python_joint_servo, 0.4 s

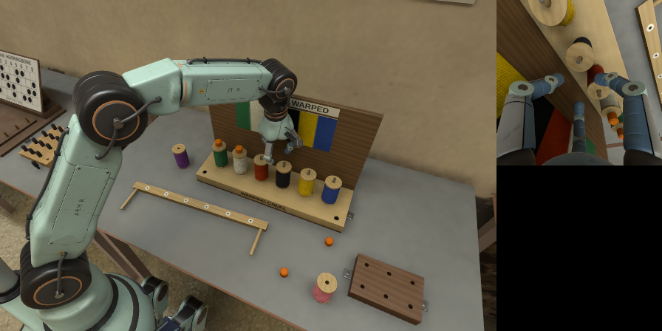R joints 32 25 74 9 68 -155, 488 -287 157, 9 0 -100, -50 87 -4, 52, tips 0 -34 147, 30 17 147, -30 17 147. Torso joints 192. Base. Camera -62 -487 753, 59 31 -75, 43 -90 -4
arm.servo_j([0.565, 0.431, 1.291, 0.160, 1.193, -2.700])
arm.gripper.move(0.052)
arm.move_thumb(0.000, -0.034, 0.147)
arm.move_index(0.030, 0.017, 0.147)
arm.move_middle(-0.030, 0.017, 0.147)
torso.move(0.192)
base.move(0.000, 0.000, 0.000)

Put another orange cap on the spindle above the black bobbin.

arm.servo_j([0.558, 0.461, 1.357, 0.165, 1.096, -2.710])
arm.move_index(0.030, 0.017, 0.146)
